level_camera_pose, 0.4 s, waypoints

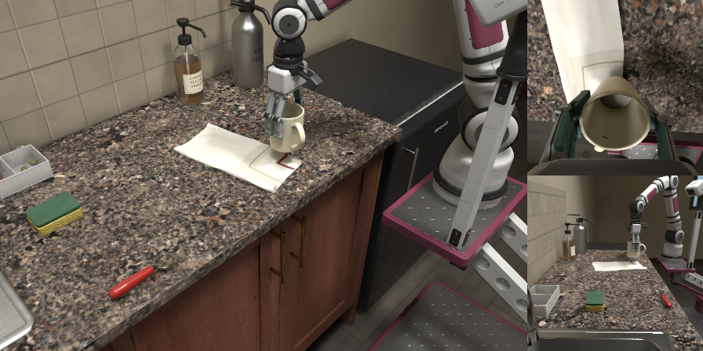R 49 564 953, 0 100 1, 64 0 77, 76. Camera 669, 0 60 80, 100 1 0
R512641488500600501564500577076

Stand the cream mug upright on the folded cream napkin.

R501644482499600501551500586060
